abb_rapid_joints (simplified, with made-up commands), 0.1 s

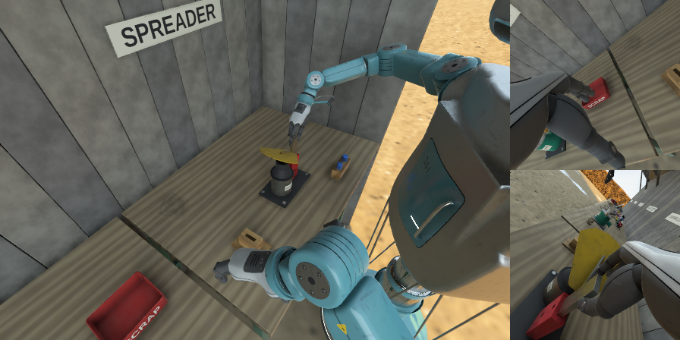R joints 58 75 -68 97 124 -48 -65, 447 -319 208, 9 19 -98, 43 88 21, 22, tips 15 23 124, 15 76 126, 6 45 63. L joints 53 54 -31 117 57 -88 30, 490 279 321, 0 0 -100, -98 21 0, 96, tips 15 12 123, 21 -106 124, 4 -106 125. Torso joints 390. Base. Camera 438 451 784, 16 -70 -69, -98 -18 -4
T_ROB_R: MoveAbsJ [58.5,75.2,-68.4,96.9,123.8,-47.8,-64.5], v10, fine, tool0;
T_ROB_R: g_MoveTo 22.5;
T_ROB_R: Set_thumb [15.2,22.7,124.2];
T_ROB_R: Set_index [14.7,75.9,125.8];
T_ROB_R: Set_middle [6.3,44.6,62.9];
T_ROB_L: MoveAbsJ [52.5,53.9,-31.3,116.5,57.2,-88.2,29.6], v10, fine, tool0;
T_ROB_L: g_MoveTo 96.0;
T_ROB_L: Set_thumb [15.2,12.0,123.1];
T_ROB_L: Set_index [21.2,-105.7,124.2];
T_ROB_L: Set_middle [4.1,-106.2,125.3];
Set_torso [389.9];
Set_base [0.0,0.0,0.0];

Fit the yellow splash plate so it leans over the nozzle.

T_ROB_R: MoveAbsJ [59.6,76.1,-67.6,98.1,123.6,-49.1,-62.8], v60, fine, tool0;
T_ROB_R: g_MoveTo 34.9;
T_ROB_R: Set_thumb [15.2,11.7,124.2];
T_ROB_R: Set_index [15.7,85.4,125.2];
T_ROB_R: Set_middle [6.3,43.6,68.4];
Set_base [-0.1,-0.1,0.0];
